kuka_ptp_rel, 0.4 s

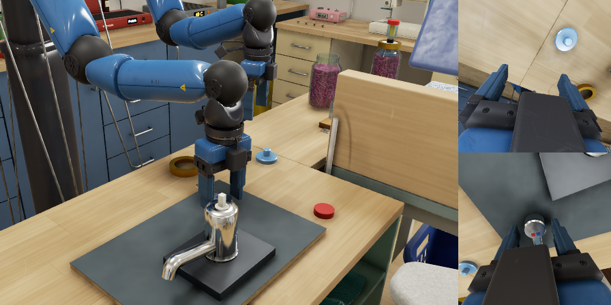R joints 9 26 73 0 -100 19, 584 -297 41, -1 0 -100, -47 -88 0, 60. L joints -23 24 87 0 -111 23, 531 22 102, 0 0 -100, 0 -100 0, 94. Torso joints 776. Base. Camera 865 -967 499, -33 83 -45, 92 38 3

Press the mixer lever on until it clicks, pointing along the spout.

R: PTP_REL {A1 -0.03, A2 0.08, A3 -1.82, A4 -0.04, A5 1.83, A6 0.03}
R: GRIP(17.5)
L: PTP_REL {A1 0.01, A2 0.05, A3 -0.10, A4 0.00, A5 0.04, A6 -0.01}
